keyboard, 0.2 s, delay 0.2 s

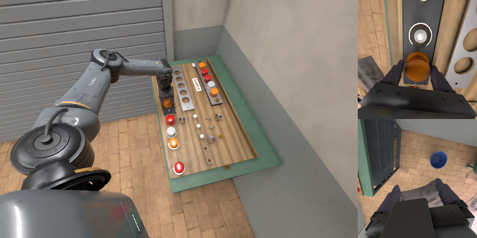R 357 564 -228, 0 100 0, 57 0 -82, 94. L -81 770 569, 0 100 0, 99 0 12, 69. Base. Head 55 61. Camera 831, 0 87 48, 100 0 0

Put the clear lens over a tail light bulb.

L> d6 r14 s40 z9
